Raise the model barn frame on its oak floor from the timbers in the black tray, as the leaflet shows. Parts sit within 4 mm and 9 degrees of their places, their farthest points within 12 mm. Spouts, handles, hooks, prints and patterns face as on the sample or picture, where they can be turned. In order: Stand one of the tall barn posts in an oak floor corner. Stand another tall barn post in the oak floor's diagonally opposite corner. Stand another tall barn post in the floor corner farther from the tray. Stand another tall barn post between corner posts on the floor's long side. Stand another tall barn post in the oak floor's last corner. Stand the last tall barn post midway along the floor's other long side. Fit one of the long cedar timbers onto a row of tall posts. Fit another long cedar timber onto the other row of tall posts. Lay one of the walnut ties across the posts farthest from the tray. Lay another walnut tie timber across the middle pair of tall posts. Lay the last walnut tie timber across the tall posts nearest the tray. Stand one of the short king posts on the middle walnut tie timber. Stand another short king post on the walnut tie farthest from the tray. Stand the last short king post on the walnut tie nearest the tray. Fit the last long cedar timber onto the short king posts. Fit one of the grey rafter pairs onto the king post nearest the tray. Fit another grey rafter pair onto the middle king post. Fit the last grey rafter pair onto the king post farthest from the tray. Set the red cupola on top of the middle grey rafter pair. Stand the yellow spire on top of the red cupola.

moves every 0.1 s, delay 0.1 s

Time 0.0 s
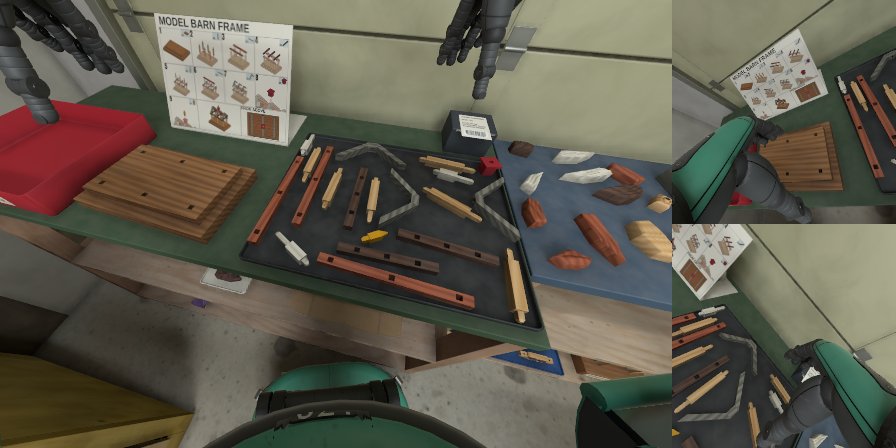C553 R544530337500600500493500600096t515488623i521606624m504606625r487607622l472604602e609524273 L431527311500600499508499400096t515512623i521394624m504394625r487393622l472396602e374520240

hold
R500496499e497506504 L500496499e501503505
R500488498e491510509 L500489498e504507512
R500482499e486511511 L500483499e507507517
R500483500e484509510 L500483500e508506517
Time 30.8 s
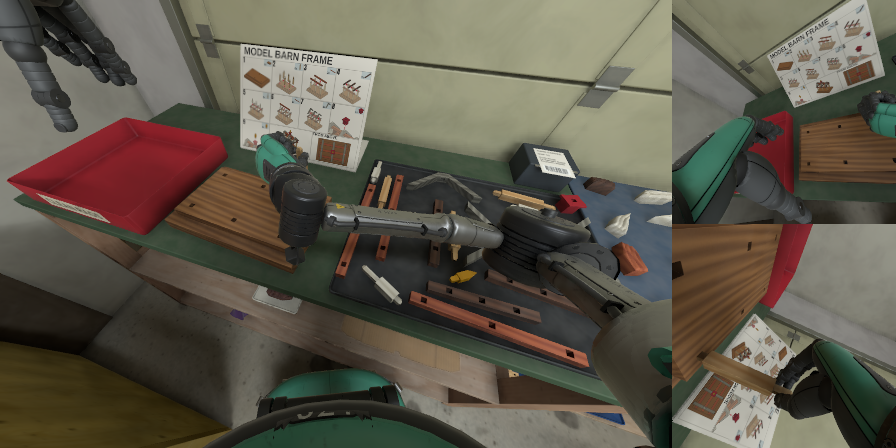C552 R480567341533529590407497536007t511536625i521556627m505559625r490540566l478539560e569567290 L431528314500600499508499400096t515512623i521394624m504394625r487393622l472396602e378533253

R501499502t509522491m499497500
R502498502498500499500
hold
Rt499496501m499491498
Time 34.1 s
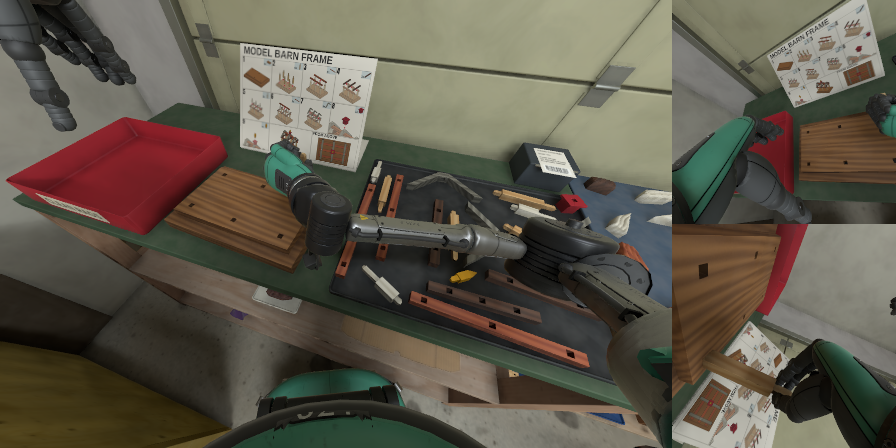C552 R482569340523527594404493526005t514535624i520555627m503555626r490540566l478539560e577569286 L431528314500600499508499400096t515512623i521394624m504394625r487393622l472396602e378533253

R499503500t503516495i500492497m501494497
R498504499
R497504499
R496504498
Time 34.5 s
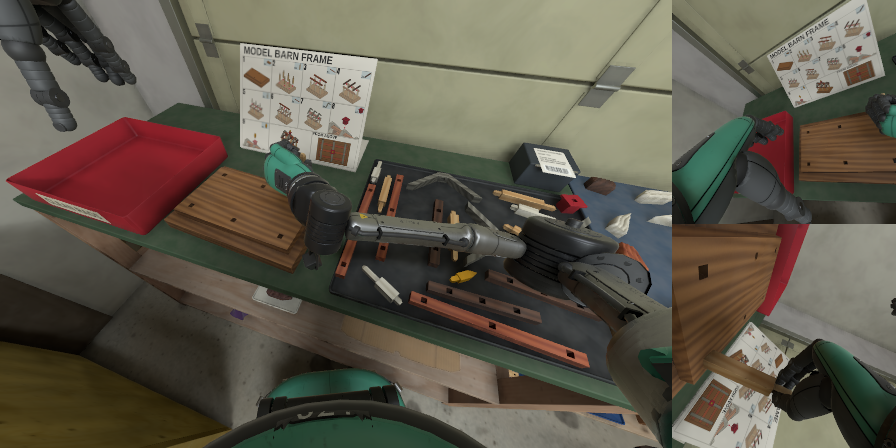C552 R482569340523528593404494526005t515535625i520555627m503555627r490540566l478539560e577569286 L431528314500600499508499400096t515512623i521394624m504394625r487393622l472396602e378533253

R496504498
hold
R498504499
hold
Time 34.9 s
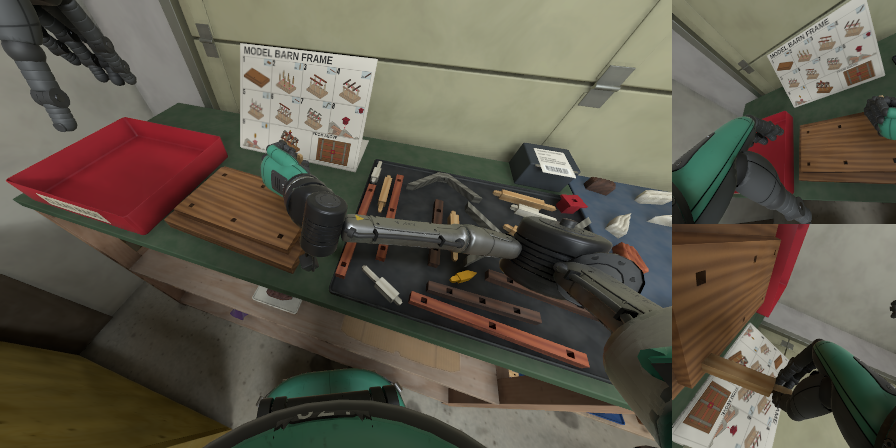C552 R480569340523528593404494526005t514535625i521555626m503555627r490540566l478539560e575569287 L431528314500600499508499400096t515512623i521394624m504394625r487393622l472396602e378533253

hold
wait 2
Li501500500r500508501l500501501
Li502500500m501500500r500538496l502520507
Lm502500500r502563471l505552499
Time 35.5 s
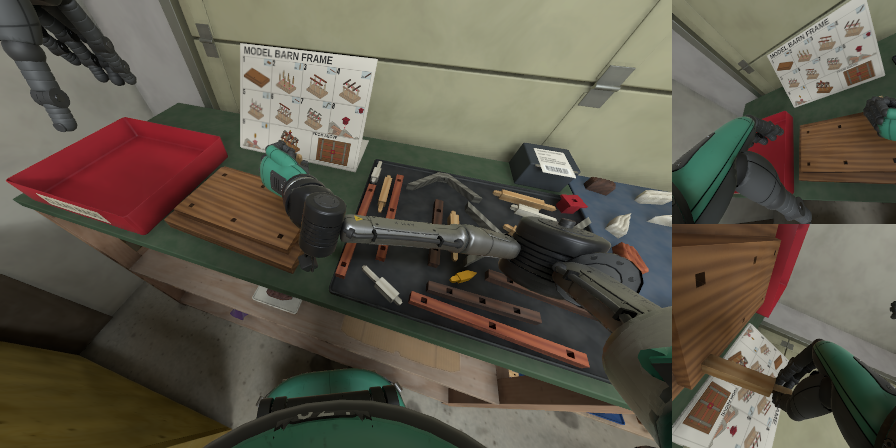C552 R480570339523528593404494526005t514535625i521555626m503555627r490540566l478539560e575569287 L431528314500600499508499400096t515512623i521394624m504394625r488395622l472396602e378533253

Li502500500r502555450l507563471
Lr502528451l505543452
Lr501505472l502514460
Ll500500484
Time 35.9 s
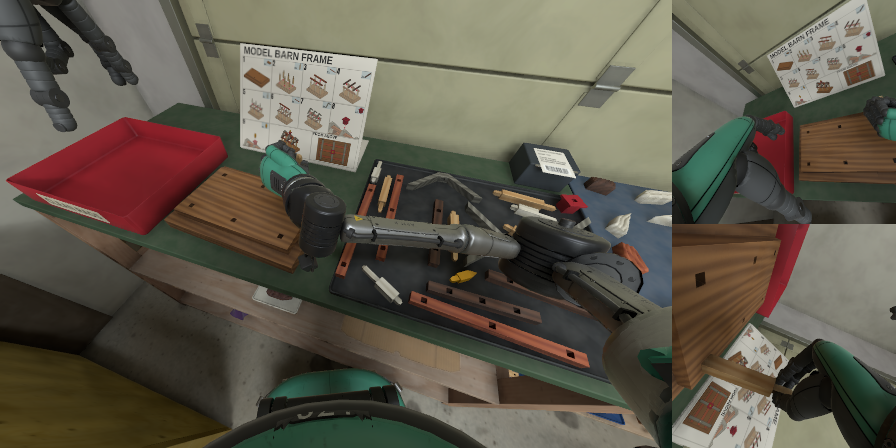C552 R480570339523528593404494526005t514535625i521555626m503555627r490540566l478539560e575569287 L431528314500600499508499400096t515512623i524395624m506394625r490460577l479462579e378533253

Lr500499497l501500498
Rt502508498i500496499m500497499 Lt500495501i500509501m500506500r500500498l501500497
Rt501500500i500499500m500499500 Lt500489501i500514501m500511500
Rt500499500i500501500m500501500 Lt500489501i500514500m500512500
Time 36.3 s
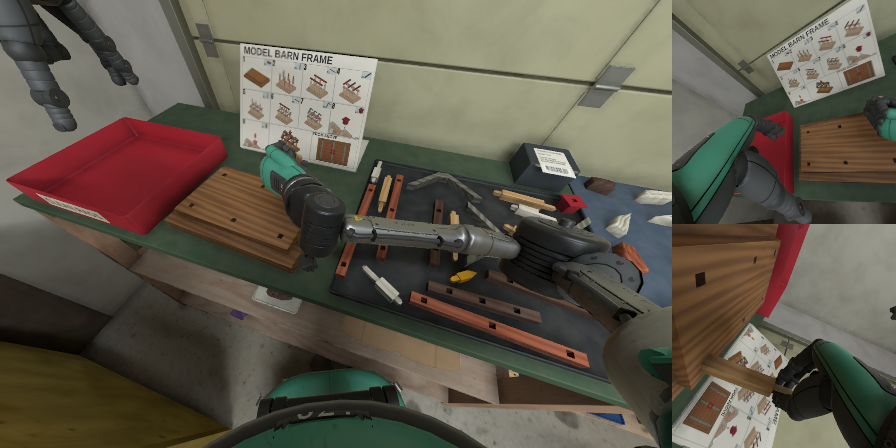C552 R480570339523528593404494526005t514535625i521555627m503556627r490540566l478539560e575569287 L431528314500600499508499400096t515511623i524397625m506395625r490459567l479462562e378533253

Rt500498500i500502500m500502500 Lt500487500i500511500m500512500
Rt500498500i500503500 Lt500488500i500512500m500512500
Rt500497500i500504500m499503500 Lt500487500i500513500m500512500
Rt501493500i500511500m500508499 Lt500487500i500512500m500512500
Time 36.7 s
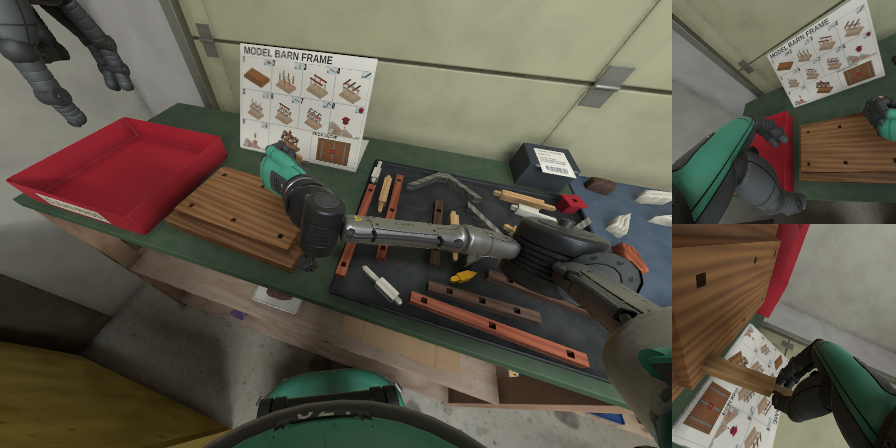C552 R480570339523528593404494526010t514533625i520557626m503558627r490540566l478539560e575569287 L431528314500600499508499400068t515496624i524414625m506411625r490460566l479461560e378533253

Rt501493500i502515499m502509499 Lt500488500i500505500m500512500
Rt501496500i503514498 Lt500491500i500505500m500505500
Ri503504499m503503500 Lt500498500m500505500
Ri502498500m502501500 Lt500498500m500503500
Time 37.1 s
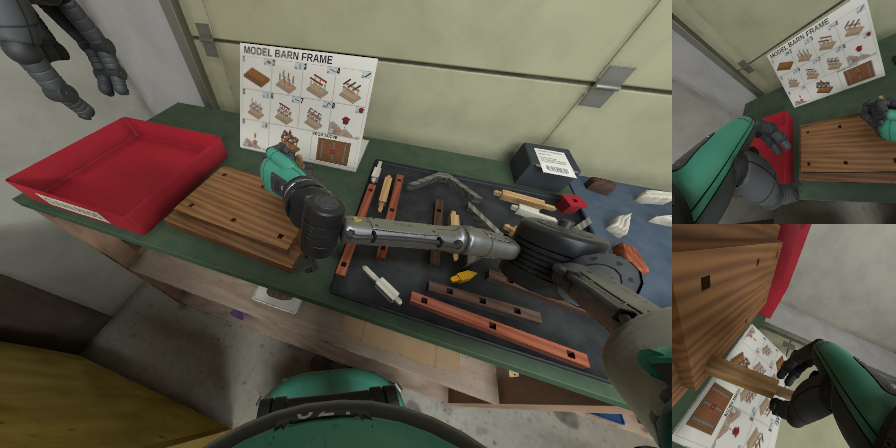C552 R480571339523529593404494526027t514526625i521570625m504566626r490540566l478539560e575569286 L431528314500600499508499400041t515481624i524425625m506424625r490460566l479461560e378533253

Ri501495500m501500499 Lt500498500
Lt500490498i499505499m500505498r500500498l500499498
Lt500499500i500501500m500501500r501500500l500499500
Li500499500r500500501l500500501
